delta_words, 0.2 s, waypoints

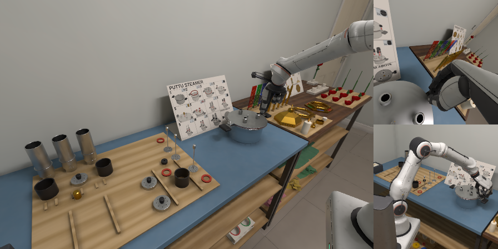R 442 436 931, -8 100 4, 47 0 88, 18, tips 22 44 177, 34 82 179, 9 84 178, -14 61 80, -31 60 72. Base. Camera 571, 1 50 86, 100 -2 0

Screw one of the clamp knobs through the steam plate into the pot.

R right 2 down 2 near 2 tipnear 1 cw 41 close 15t502513497i498493498m500493497r499500499l501499500
